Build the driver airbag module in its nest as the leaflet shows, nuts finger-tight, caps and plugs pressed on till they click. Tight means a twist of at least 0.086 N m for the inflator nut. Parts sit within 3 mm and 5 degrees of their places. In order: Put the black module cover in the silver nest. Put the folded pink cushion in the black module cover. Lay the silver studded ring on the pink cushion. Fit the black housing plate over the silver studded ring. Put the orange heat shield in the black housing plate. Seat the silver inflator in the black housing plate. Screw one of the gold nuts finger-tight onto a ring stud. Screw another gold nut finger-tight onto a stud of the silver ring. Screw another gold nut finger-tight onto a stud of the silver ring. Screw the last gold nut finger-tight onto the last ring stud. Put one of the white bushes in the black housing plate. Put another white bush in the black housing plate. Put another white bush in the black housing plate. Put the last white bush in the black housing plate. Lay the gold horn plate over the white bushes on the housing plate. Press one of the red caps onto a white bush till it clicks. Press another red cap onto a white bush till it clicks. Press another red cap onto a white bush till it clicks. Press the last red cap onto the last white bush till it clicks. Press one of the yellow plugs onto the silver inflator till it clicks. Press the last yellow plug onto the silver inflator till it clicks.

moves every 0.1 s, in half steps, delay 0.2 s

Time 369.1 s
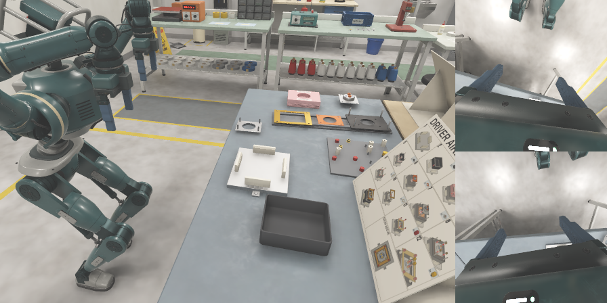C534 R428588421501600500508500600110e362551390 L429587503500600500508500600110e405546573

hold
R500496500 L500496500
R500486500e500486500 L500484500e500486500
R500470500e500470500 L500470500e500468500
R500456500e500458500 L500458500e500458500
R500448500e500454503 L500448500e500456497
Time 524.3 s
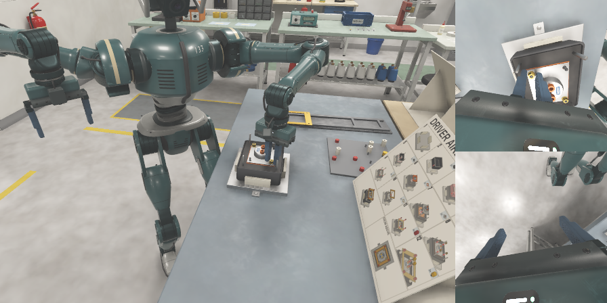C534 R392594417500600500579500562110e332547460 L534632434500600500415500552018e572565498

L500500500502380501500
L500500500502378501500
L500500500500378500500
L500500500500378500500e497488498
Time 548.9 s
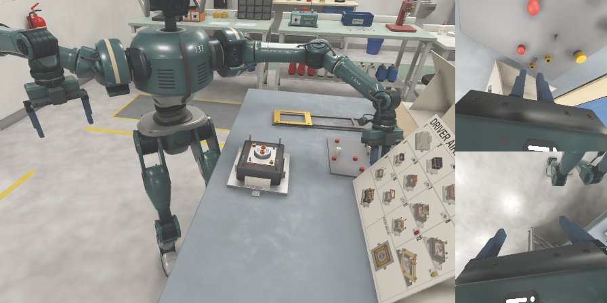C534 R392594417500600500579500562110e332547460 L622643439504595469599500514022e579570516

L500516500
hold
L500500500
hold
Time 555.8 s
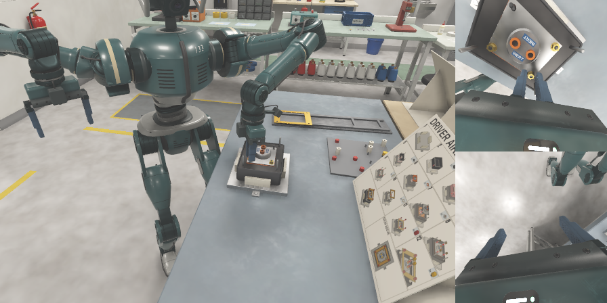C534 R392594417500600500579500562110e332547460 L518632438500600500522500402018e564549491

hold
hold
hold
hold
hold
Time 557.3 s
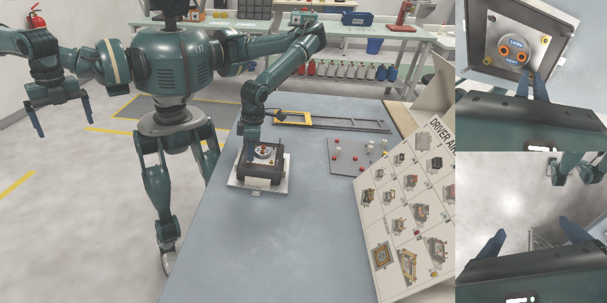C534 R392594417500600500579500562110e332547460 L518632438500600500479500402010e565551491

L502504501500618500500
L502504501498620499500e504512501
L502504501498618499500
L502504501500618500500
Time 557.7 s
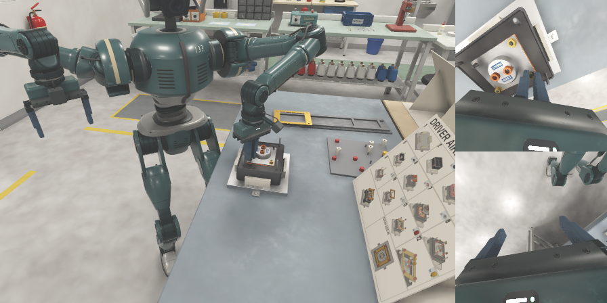C534 R392594417500600500579500562110e332547460 L518632438500600500419500441010e566554491

L502504501501618498500
L503504502501618498500e505508503
L503504502500618500500
L504504501500618500500
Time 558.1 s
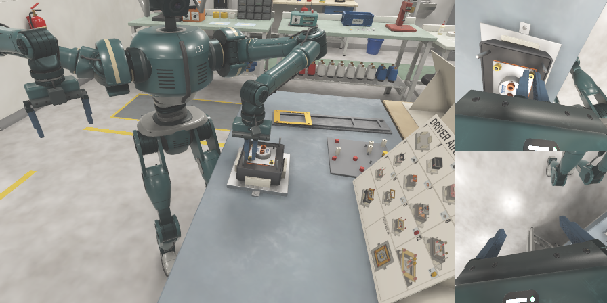C534 R392594417500600500579500562110e332547460 L518632438500600500405500531010e567556491

L504504501500618497500e501508498
L504504501500618497500
L504504501500618497500
L504504501500616500500
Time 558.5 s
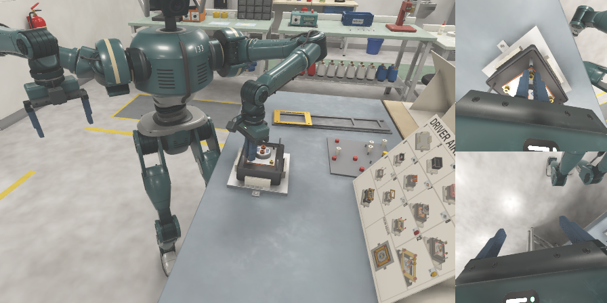C534 R392594417500600500579500562110e332547460 L518632438500600500460500592010e567558491

L504504501501618498500e503506502
L506504499500618497500
L504504498500620497500
L504504498498616499500
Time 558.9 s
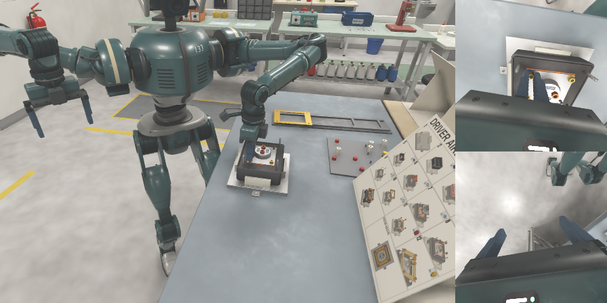C534 R392594417500600500579500562110e332547460 L518632438500600500542500591010e568560492

L504504498498616499500e502504501
L504504498498616499500
L504504498500618497500
L504504498500620497500
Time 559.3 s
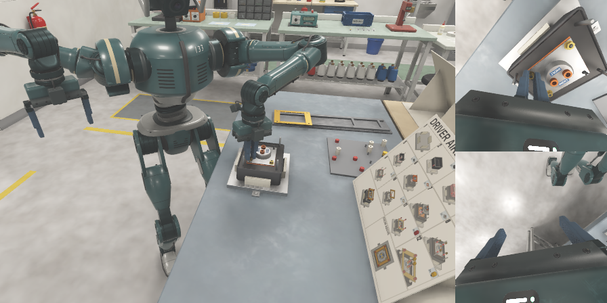C534 R392594417500600500579500562110e332547460 L518632438500600500595500530010e568561492

L502504497498610499500e500504500
L501504498500570500500
L501504498500528500500
hold
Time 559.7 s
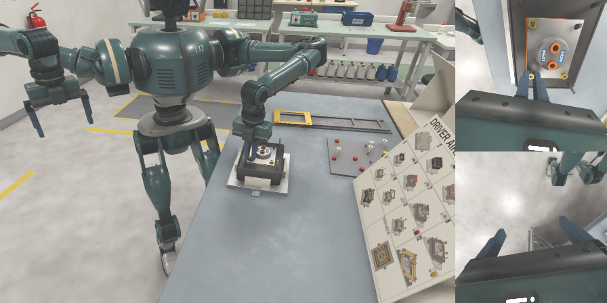C534 R392594417500600500579500562110e332547460 L518632438500600500589500453010e568563492

hold
L501504498498500499510
L501504498498500499508
L500502500500500500500
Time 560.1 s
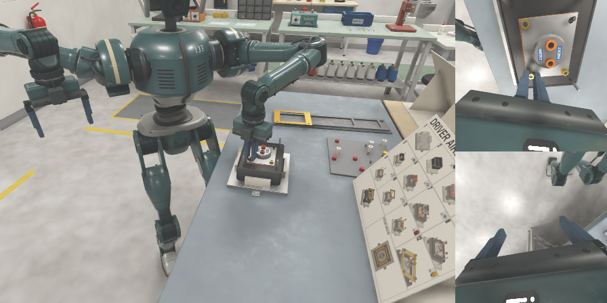C534 R392594417500600500579500562110e332547460 L518632438500600500586500449011e568563492

hold
L500500500500492500500
L501500498500452500500
L500500500500408500500
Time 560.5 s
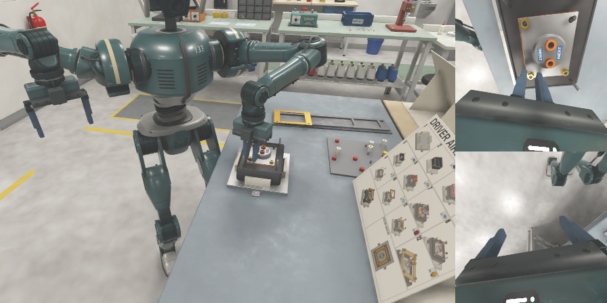C534 R392594417500600500579500562110e332547460 L518633438500600500586500449018e568563492

L500498500502384501500
L500498500500380503500e500490503
L500500500499378502500
L500500500500378500500
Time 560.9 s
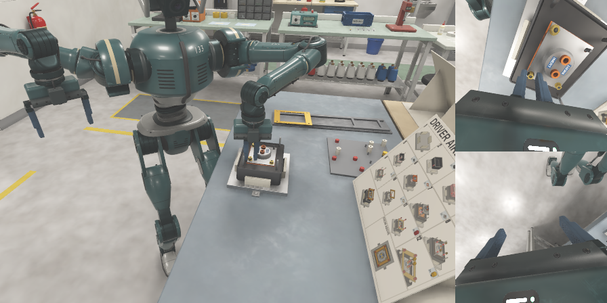C534 R392594417500600500579500562110e332547460 L518632438500600500599500511018e568563491

L500500500500378500500e497492498
L500498500500378500500
L500500500499380502500
L500500500500380503500e499490502
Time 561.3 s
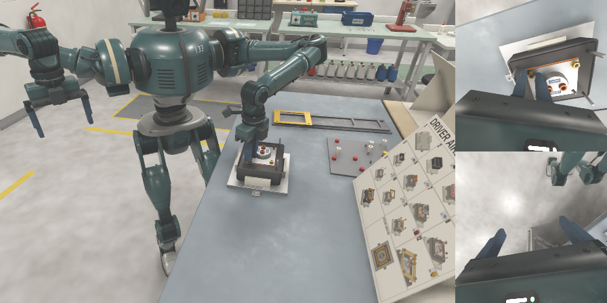C534 R393594417500600500579500562110e332547460 L518632438500600500555500584018e568561491

L502500501500380503500
L500498500500378500500
L499500502500376500500
L500500500500380500500e497484500
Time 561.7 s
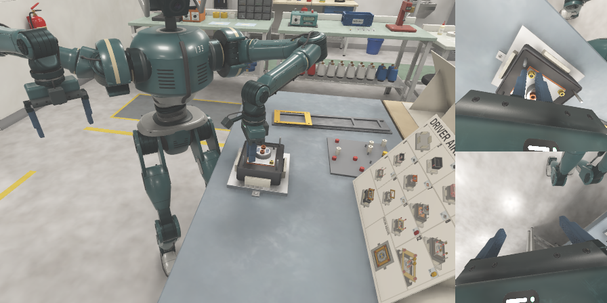C534 R392594417500600500579500562110e332547460 L518632438500600500472500596018e568559492

L500500500502378501500
L498498499502378501500
L498500499499380502500
L500500500500378500500e496486499
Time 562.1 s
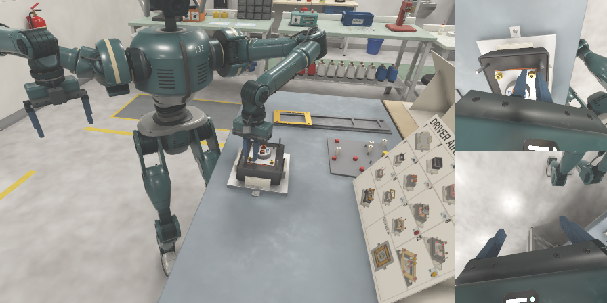C534 R392594417500600500579500562110e332547460 L518632438500600500408500540018e567556491

L502500501500378500500
L500498500500378500500
L500500500500378500500
L499500502502380501500e494484498
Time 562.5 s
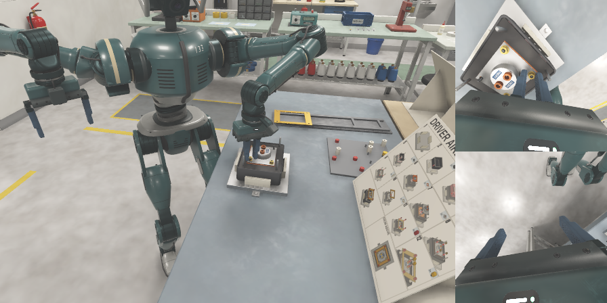C534 R392594417500600500579500562110e332547460 L518632438500600500411500455018e566554491

L498500499500378503500
L498498499499386502500
L500500500500426500500
hold
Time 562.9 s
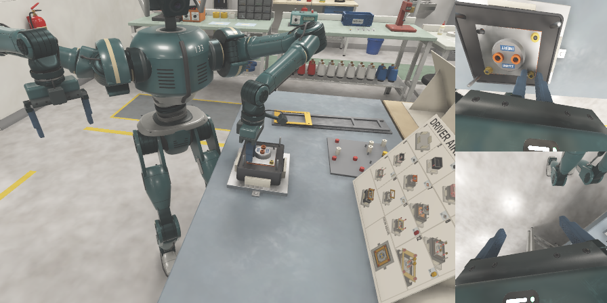C534 R392594417500600500579500562110e332547460 L518632438500600500476500403018e565551491

L500500500500496500500
hold
hold
L500500500500500500482
hold
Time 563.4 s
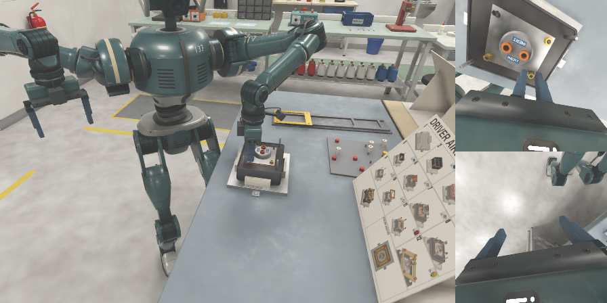C534 R393594417500600500579500562110e332547460 L518632438500600500498500400018e565550491

hold
hold
L500500500500508500500
L500500500500550500500
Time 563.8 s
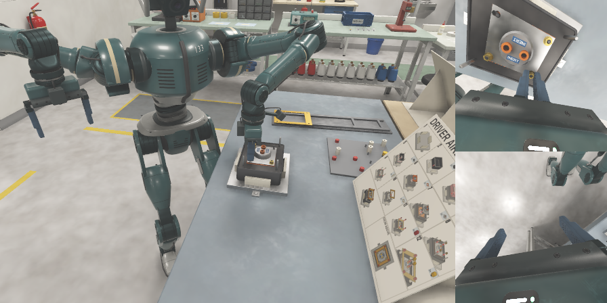C534 R392594417500600500579500562110e332547460 L518632438500600500499500400010e565550491

L500500500501594498500e501508498
L502500501501616498500
L502500501498620499500
L502500501498620499500
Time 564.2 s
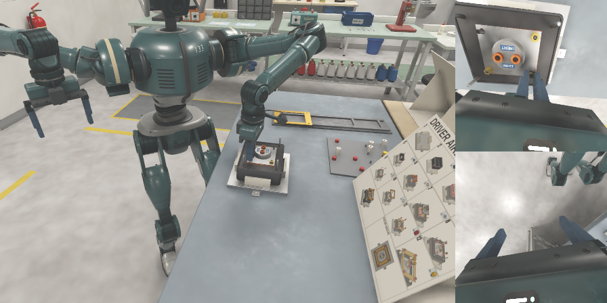C534 R393594417500600500579500562110e332547460 L518632438500600500456500410010e565552491

L500500500500622500500e503510500
L500500500501622498500
L502500501498622499500
L502500501498620499500
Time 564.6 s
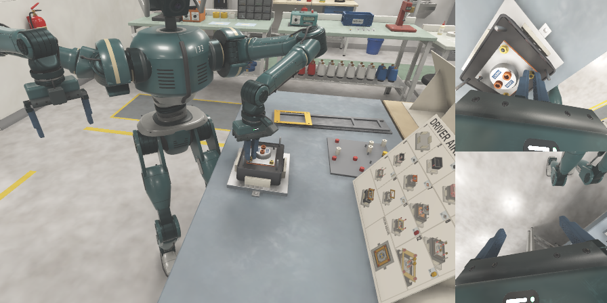C534 R392594417500600500579500562110e332547460 L518632438500600500403500476010e566554491

L502500501500620500500e502506501
L503500500501622498500
L503500500500622497500
L503500500498622499500
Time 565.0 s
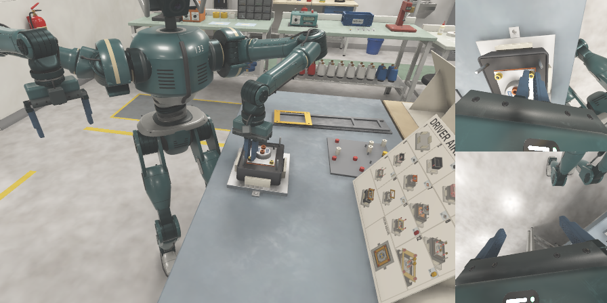C534 R392594417500600500579500562110e332547460 L518632438500600500419500559010e567557491

L502500501498622499500e503506502
L502500501500620497500
L502500501500622497500
L503500500501622498500
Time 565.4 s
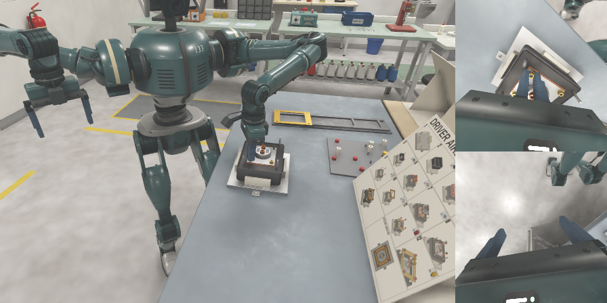C534 R392594417500600500579500562110e332547460 L518632438500600500493500600010e568559492

L503500500501622498500e500506497
L503500500500622497500
L503500500498620499500
L503500500498622499500
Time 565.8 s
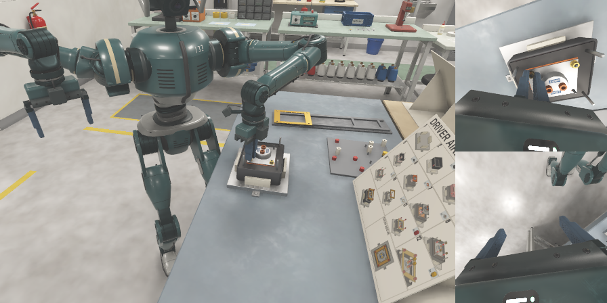C534 R392594417500600500579500562110e332547460 L518632438500600500572500570010e568561492

L503500500500620497500e500502500
L502500501500622497500
L502500501500614497500
L502500501501572498500
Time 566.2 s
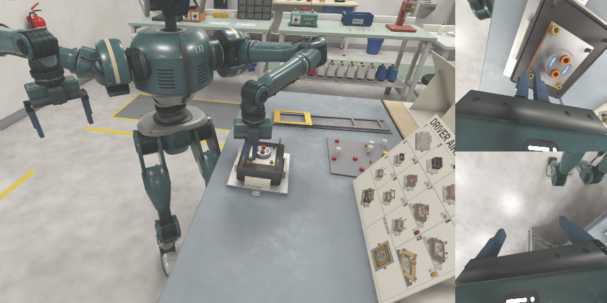C534 R392594417500600500579500562110e332547460 L518632438500600500599500489010e569562492

L503500500500528500500
hold
L503500500500500500500
hold
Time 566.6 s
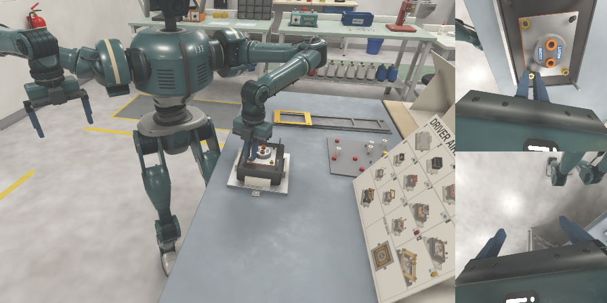C534 R392594417500600500579500562110e332547460 L518632438500600500586500448010e569563492

hold
L502500501501498498510
L502500501501498498508
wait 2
L498500499500474500500
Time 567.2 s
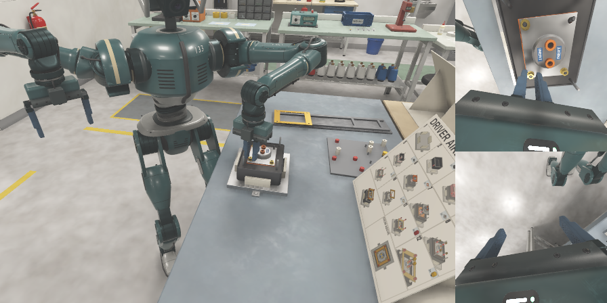C534 R393594417500600500579500562110e332547460 L518632438500600500586500448018e569563492

L500500500499428502500e500490503
L500500500499394502500
L500500500500382500500
L500500500502380501500
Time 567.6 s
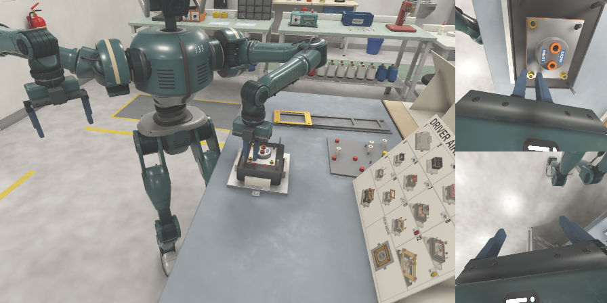C534 R393594417500600500579500562110e332547460 L518632438500600500595500469018e569563492

L500500500502378501500e497492498
L500500500499376502500
L498500499500380500500
L500500500500380500500e499486502
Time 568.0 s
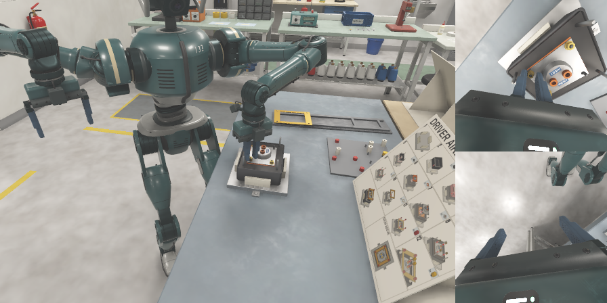C534 R393594417500600500579500562110e332547460 L518632438500600501585500553018e568561492

L500500500500378500500
L500500500499378502500
L500500500500380503500
L500500500502378501500e499488502
